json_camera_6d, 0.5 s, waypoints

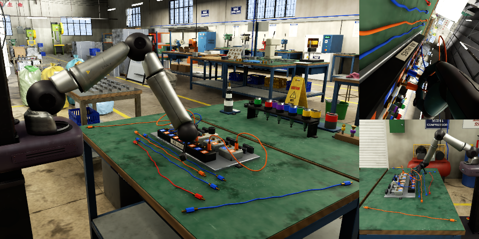R 78 61 1303, 65 10 75, -73 -18 66, 0, tips 16 36 106, 20 53 108, 7 45 62, -10 43 55, -22 42 50. Base. Camera 510, 0 -96 -27
{"arm": {"position": [0.078, 0.061, 1.303], "rotation": [-0.203, 0.978, 0.043, -0.731, -0.181, 0.658], "gripper": 0.000, "thumb": [0.016, 0.036, 0.106], "index": [0.020, 0.053, 0.108], "middle": [0.007, 0.045, 0.062], "ring": [-0.010, 0.043, 0.055], "little": [-0.022, 0.042, 0.050]}, "base": [0.000, 0.000, 0.000]}

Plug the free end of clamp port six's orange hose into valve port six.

{"arm": {"position": [0.081, 0.069, 1.294], "rotation": [-0.225, 0.974, 0.016, -0.732, -0.180, 0.657], "gripper": 0.000, "thumb": [0.020, 0.056, 0.094], "index": [0.023, 0.036, 0.096], "middle": [0.007, 0.045, 0.062], "ring": [-0.010, 0.044, 0.055], "little": [-0.022, 0.042, 0.051]}, "base": [0.000, 0.000, 0.000]}
